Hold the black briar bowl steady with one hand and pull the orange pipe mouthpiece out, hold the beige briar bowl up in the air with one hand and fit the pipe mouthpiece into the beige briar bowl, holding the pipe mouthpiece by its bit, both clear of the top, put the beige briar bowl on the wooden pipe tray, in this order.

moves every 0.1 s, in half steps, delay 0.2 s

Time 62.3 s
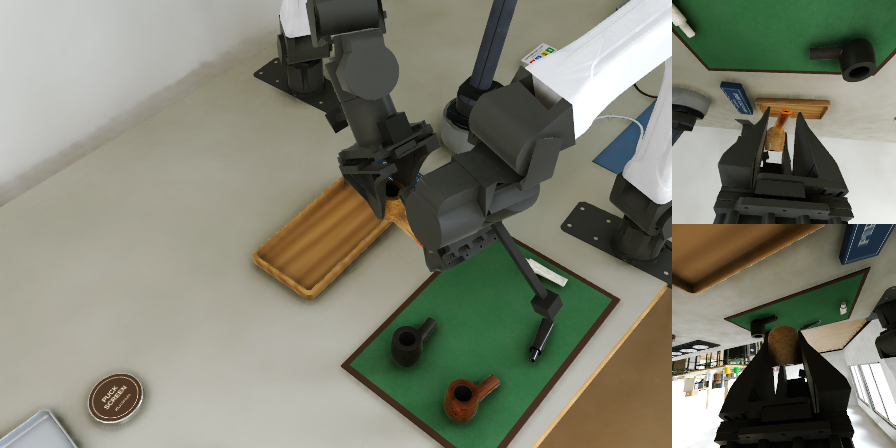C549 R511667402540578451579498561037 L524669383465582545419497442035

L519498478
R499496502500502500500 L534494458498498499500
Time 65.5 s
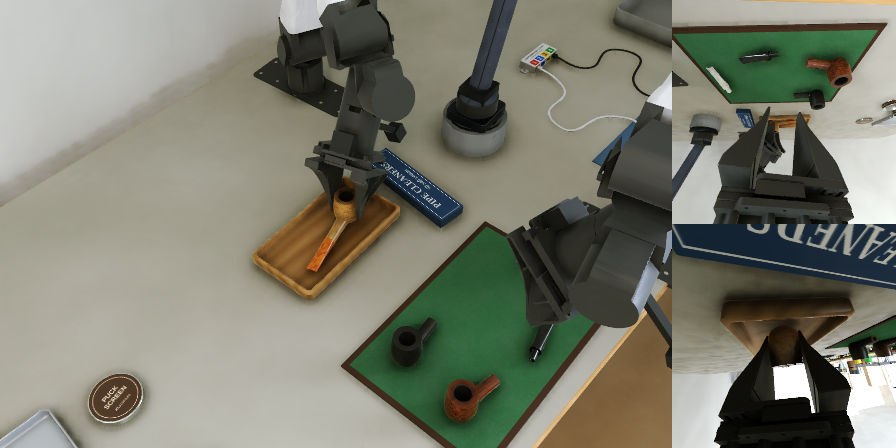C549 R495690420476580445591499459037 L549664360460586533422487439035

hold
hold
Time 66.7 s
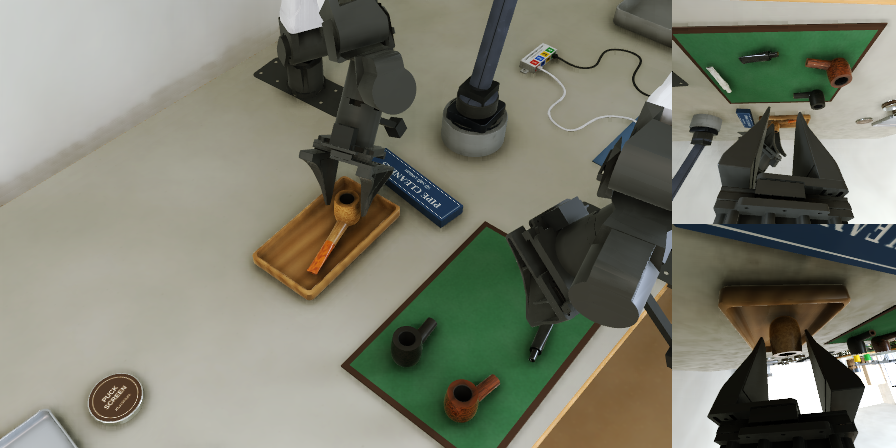C549 R495683420476579444591499460053 L549664360460586533422487439035

R511412525
R511428525
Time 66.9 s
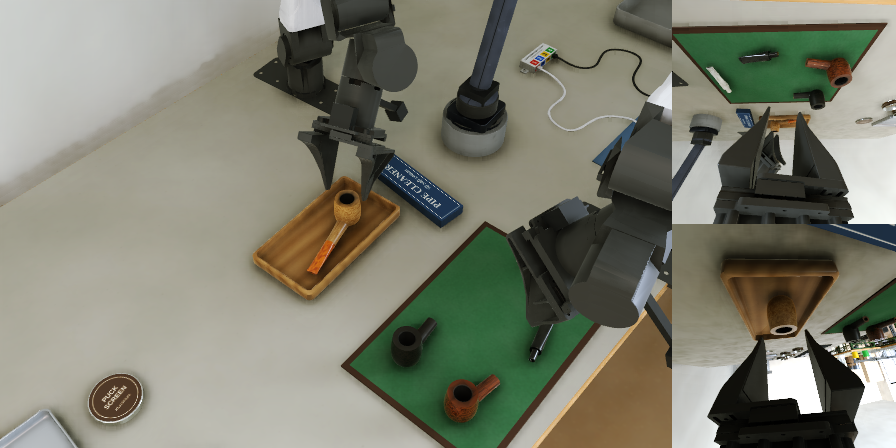C549 R496677421477579444592498460053 L549664360460586533422487439035

R507452518
R503474508
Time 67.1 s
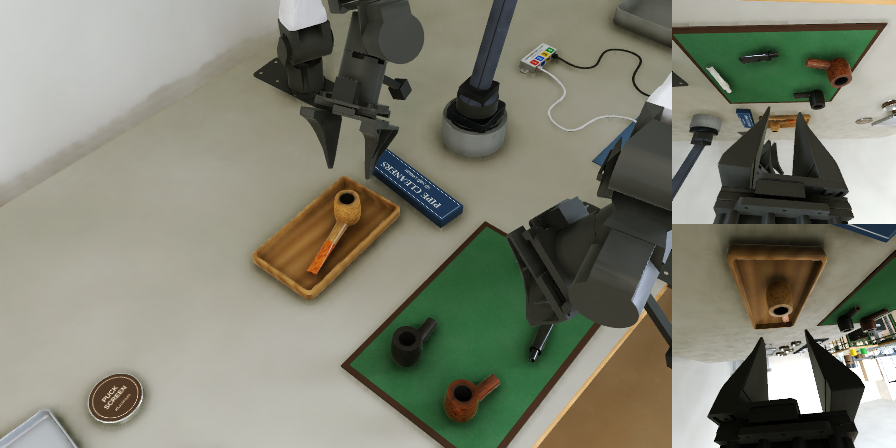C549 R497668424477579444592498460053 L549664360460586533422487439035

hold
hold
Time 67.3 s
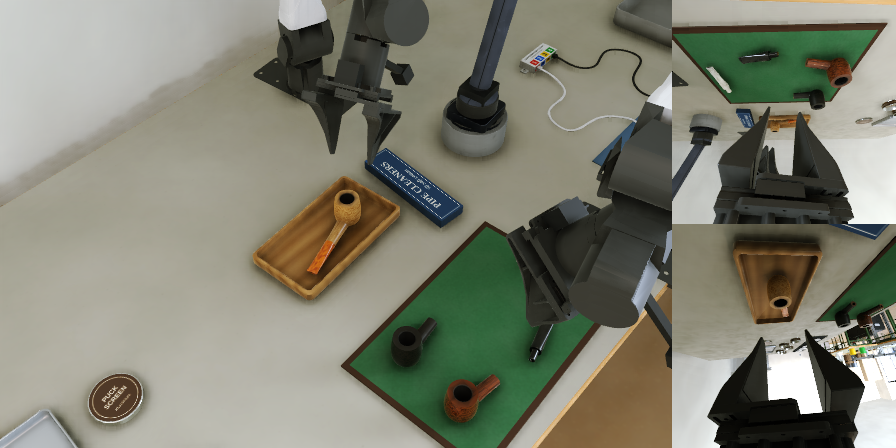C549 R497666425477580444592499460053 L549664360460586533422487439035

hold
hold
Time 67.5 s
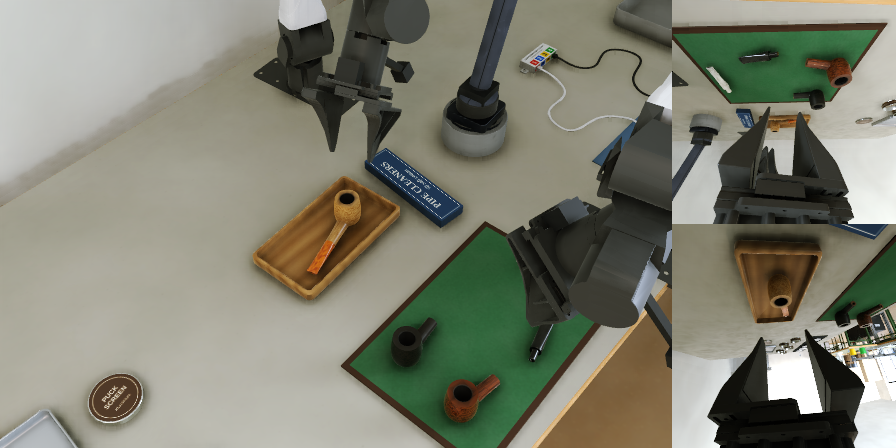C549 R497666425477580444592499460053 L549664360460586533422487439035

hold
hold
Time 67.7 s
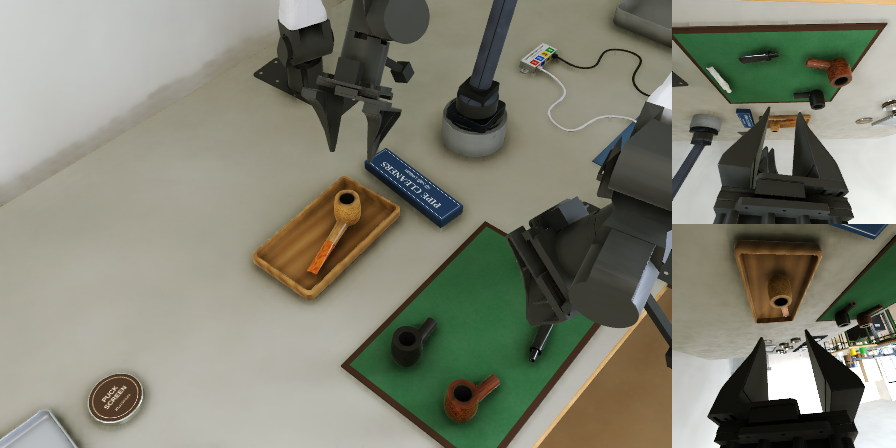C549 R497666425477580444592499460053 L549664360460586533422487439035

hold
hold
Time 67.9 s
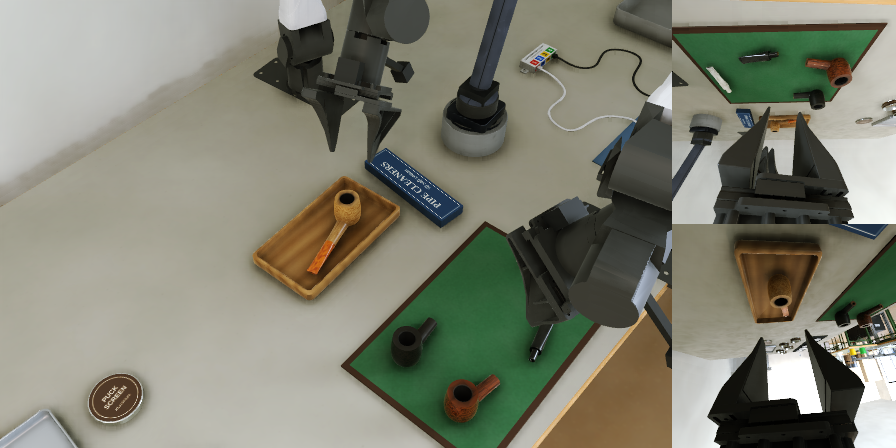C549 R497666425477580444592499460053 L549664360460586533422487439035

hold
hold
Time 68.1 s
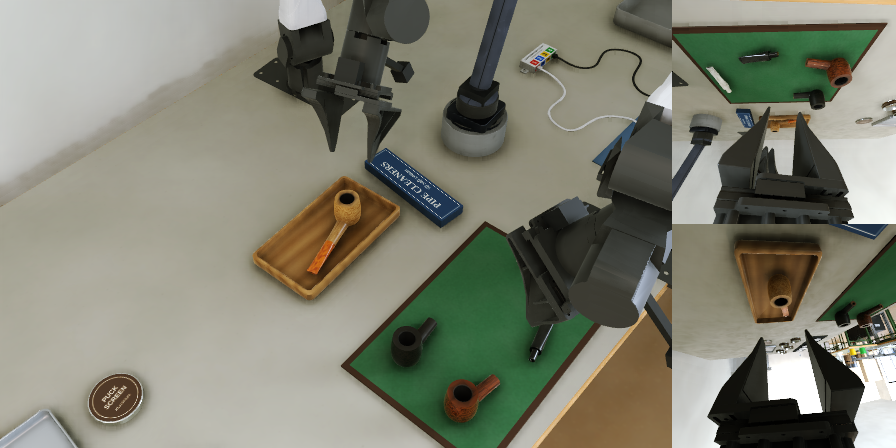C549 R497666425477580444592499460053 L549664360460586533422487439035

hold
hold
hold
hold
hold
hold
hold
hold
hold
hold
hold
hold
hold
hold
hold
hold
hold
hold
hold
hold
hold
hold
hold
hold
hold
hold
hold
hold
hold
hold
hold
hold
hold
hold
hold
hold
hold
hold
hold
hold
hold
hold
hold
hold
hold
hold
hold
hold
hold
hold
hold
hold
hold
hold
hold
hold
hold
hold
hold
hold
hold
hold
hold
hold
hold
hold
hold
hold
hold
hold
hold
R500494500498502499500
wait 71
done
